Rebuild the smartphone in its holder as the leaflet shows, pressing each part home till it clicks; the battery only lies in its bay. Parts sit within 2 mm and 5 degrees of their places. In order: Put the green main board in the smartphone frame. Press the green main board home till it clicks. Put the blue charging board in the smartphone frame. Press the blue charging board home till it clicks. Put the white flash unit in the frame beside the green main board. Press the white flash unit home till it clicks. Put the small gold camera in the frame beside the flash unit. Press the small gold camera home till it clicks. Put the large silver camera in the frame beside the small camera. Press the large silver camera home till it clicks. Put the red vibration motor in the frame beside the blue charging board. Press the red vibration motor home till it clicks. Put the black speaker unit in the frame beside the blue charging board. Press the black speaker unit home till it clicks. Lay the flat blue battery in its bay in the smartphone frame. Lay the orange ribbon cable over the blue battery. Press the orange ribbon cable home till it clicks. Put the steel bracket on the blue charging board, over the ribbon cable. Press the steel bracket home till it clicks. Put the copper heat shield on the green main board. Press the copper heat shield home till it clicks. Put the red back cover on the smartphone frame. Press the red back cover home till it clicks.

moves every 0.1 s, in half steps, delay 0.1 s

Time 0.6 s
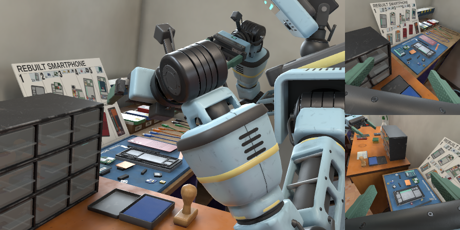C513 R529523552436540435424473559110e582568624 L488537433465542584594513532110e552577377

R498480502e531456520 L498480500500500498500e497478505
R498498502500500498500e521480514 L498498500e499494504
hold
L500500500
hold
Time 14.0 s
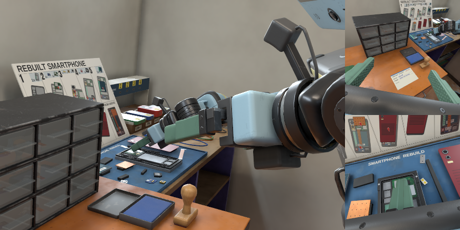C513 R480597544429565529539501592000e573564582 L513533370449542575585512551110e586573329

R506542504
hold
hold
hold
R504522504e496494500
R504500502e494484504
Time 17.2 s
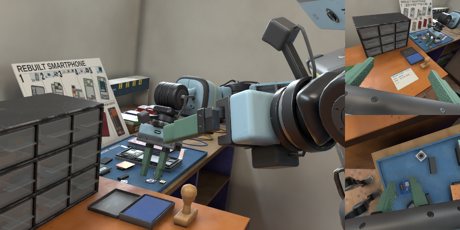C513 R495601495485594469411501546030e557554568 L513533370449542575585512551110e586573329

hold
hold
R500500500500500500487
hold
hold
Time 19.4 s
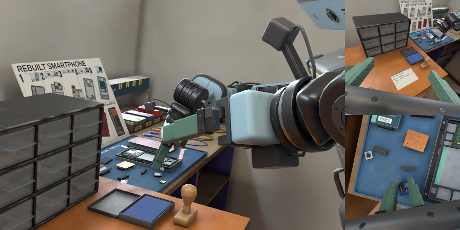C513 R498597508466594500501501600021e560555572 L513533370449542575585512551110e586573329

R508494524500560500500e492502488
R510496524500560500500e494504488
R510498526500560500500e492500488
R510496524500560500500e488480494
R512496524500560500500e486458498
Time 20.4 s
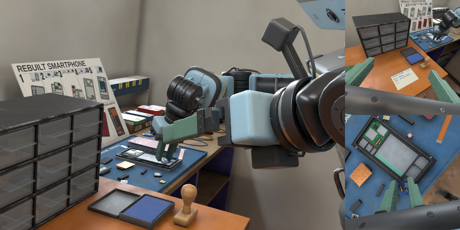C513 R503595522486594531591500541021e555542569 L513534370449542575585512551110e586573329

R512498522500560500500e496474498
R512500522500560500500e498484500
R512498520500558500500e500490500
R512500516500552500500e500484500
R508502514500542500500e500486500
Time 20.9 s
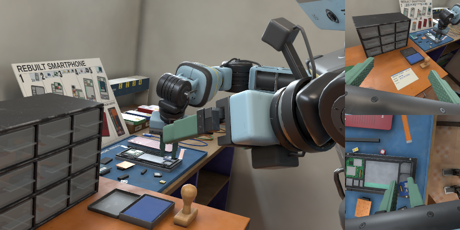C513 R507594528504594534599500486021e554536568 L513533370449542575585512551110e586573329

R506506510498532500500
R504506506498520500500
R502508504
R500504500500502500500
R500502500
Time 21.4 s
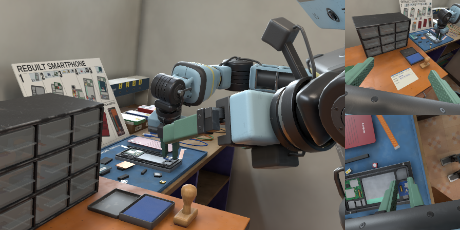C513 R508596530513594531592500461021e554535569 L513533370449542575585512551110e586573329

hold
hold
R500506500
R500510500
R500510500
hold
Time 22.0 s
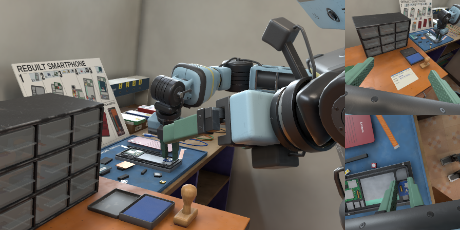C513 R508597530513594531592500460021e554536569 L513533370449542575585512551110e586573329

R500502500
hold
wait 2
R500500500500500500510
R500500500500500500506
hold
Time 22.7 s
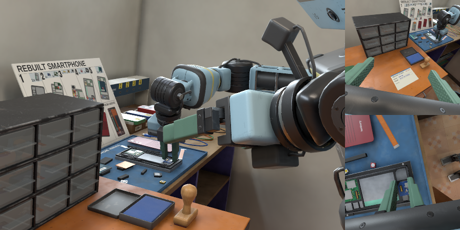C513 R508598530513594531592500461026e554536569 L513533370449542575585512551110e586573329

hold
hold
hold
R500498498510500496473
R500498496520500492500e476484462
R498498494522500490500e474472456
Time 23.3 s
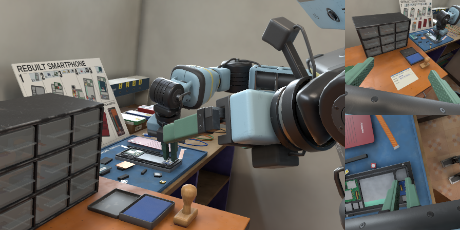C513 R508597530516591537592500461000e552535565 L513533370449542575585512551110e586573329

R498498498520500490500e478472458
R500502500512500494500
R500506502e494488488
R502516502
R502522502
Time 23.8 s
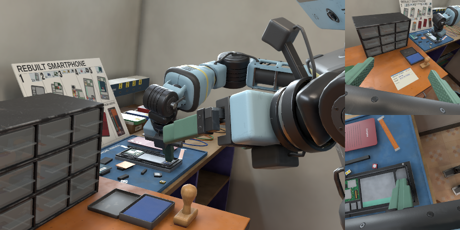C513 R508598530520587546592500460000e548530559 L513533370449542575585512551110e586573329

R504528504500500500500
R504532504
R504534504
hold
hold
R504516506
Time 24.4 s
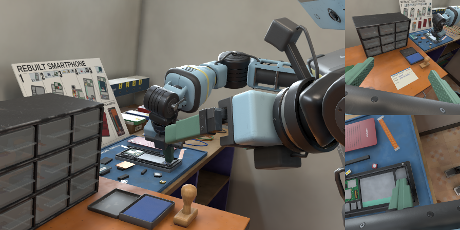C513 R508598530519586547592501460000e548530558 L513533370449542575585512551110e586573329

R502496506e502482504
R498466510e506450504
R490438518496500502525e506432502
R470436534492502504500e514446514
R448456554488504504500e510480516
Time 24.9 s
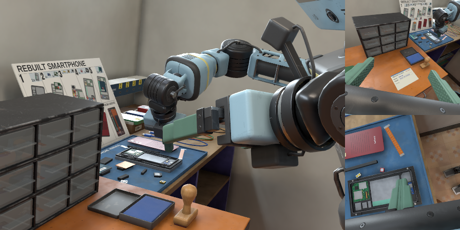C513 R505588534519588544592501460013e550519560 L513533370449542575585512551110e586573329

R436484570488506504500e506504514
R434508574488506506500e502514508
R438526570488504506500
R442536562488504506500
R458544546492502504500
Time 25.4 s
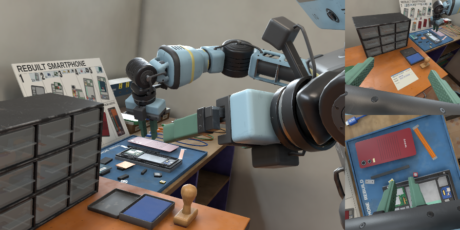C513 R490589551517593533590499456025e550522562 L513533370449542575585512551110e586573329

R472542528496500504500
R486532512
R496520502
hold
R500504500
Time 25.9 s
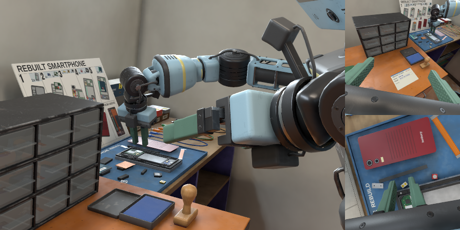C513 R484597556515594530589500455025e549529559 L513533370449542575585512551110e586573329

hold
hold
R500516500
R500528500
R500526500
R500512500
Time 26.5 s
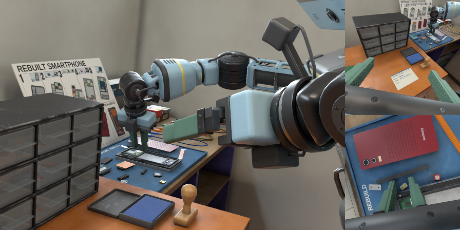C513 R484602556515594530589500455025e548531559 L513533370449542575585512551110e586573329

R500504500
hold
hold
R500500500500502500487
hold
hold
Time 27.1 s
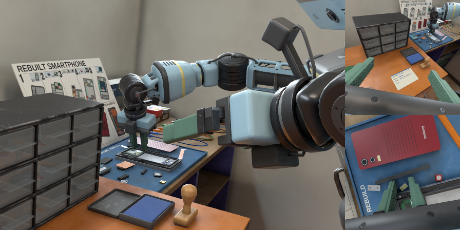C513 R484602556515594530589500454016e548532559 L513533370449542575585512551110e586573329

hold
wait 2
R500486500500498500500
R500470498500496500500
R498456490500484500500
R496456480500470500500
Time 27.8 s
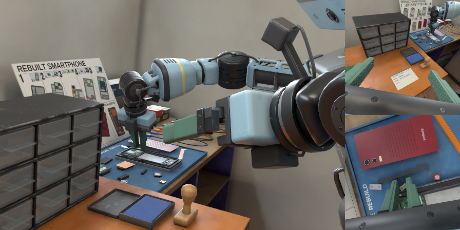C513 R484599556515594531590500456015e549530559 L513533370449542575585512551110e586573329

R494466472500456500500
R494480466500446500500
R494492464500440500500
R494498462500440500500
R492502462500442500500
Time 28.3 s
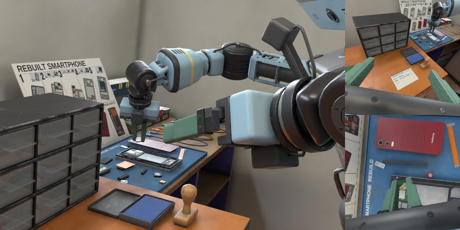C513 R483591549501594534600500497015e551523562 L513533370449542575585512551110e586573329

R492504462498442500500
R492508462498444500500
R494512466500448500500
R496514472500458500500
R496514480500470502500e500500502
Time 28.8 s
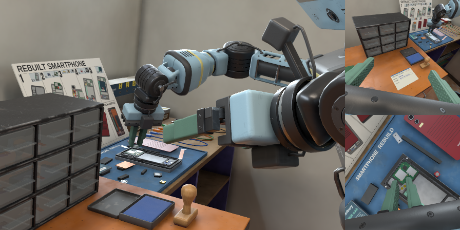C513 R481593538484594529587500549015e552523565 L513533370449542575585512551110e586573329

R498512488500482500500
R500510494500492500500
hold
R500502500
hold
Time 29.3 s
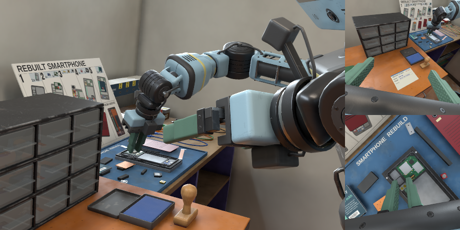C513 R481596535479594526579501562015e552523565 L513533370449542575585512551110e586573329

hold
R500506500
R500510500
R500510500
hold
R500502500
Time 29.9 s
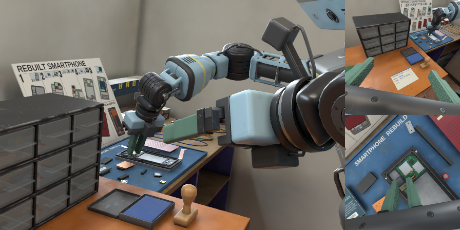C513 R481598535479594526579501562015e552524565 L513533370449542575585512551110e586573329

hold
hold
R500500500500500500510
R500500500500500500506
hold
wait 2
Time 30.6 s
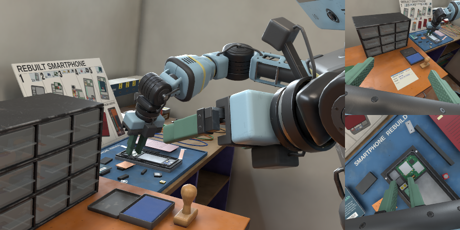C513 R481598535479594526579501562021e552524565 L513533370449542575585512551110e586573329

hold
R500498500
R500496500
R500496500
R500498500502500500478
R500498502508500506500
R500498502514500512500
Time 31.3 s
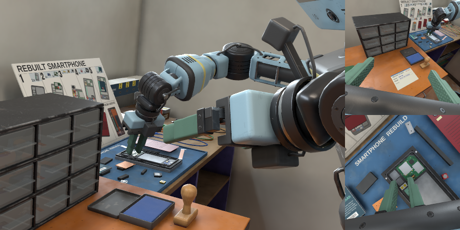C513 R481597535477593528579500561006e552524565 L513533370449542575585512551110e586573329

R502498500516500514500
R502498498516500512500
R500504500510500508500
R500512500
R502518502
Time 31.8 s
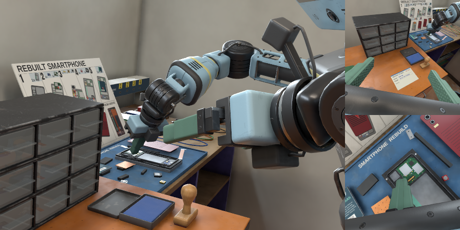C513 R481598535469587538579501562000e551523564 L513533370449542575585512551110e586573329

R502520502
R504528504500500498500
R504532504
R504534504
hold
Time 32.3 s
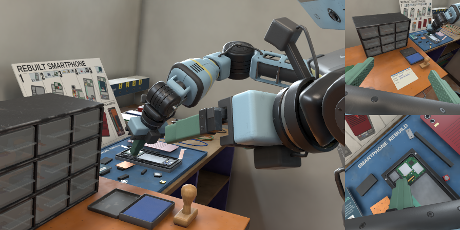C513 R481598535468586538579502562000e551523564 L513533370449542575585512551110e586573329

hold
R504518504
R504498502
R508468496500498496500e504476502
R512438486502494500521e508456502
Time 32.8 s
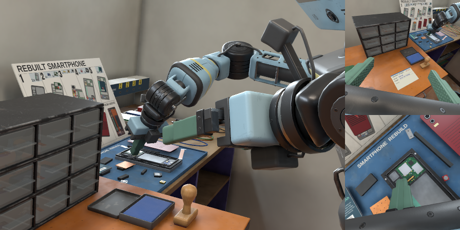C513 R482596535469587538578501562000e552521564 L512534370449542575585512551110e586573329

R524432460506486504500
R534446436508478508500
R542472422510472510500
R544488416512470510500
R546504414512470512500
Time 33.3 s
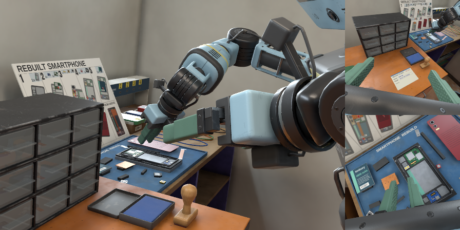C513 R491584519455581537563500577021e552512561 L513533370449542575585512551110e586573329

R546514416510470512500e484492462
R544528422508472510500
R538538430506474510500
R526544452504482508500
R514544474502490504500
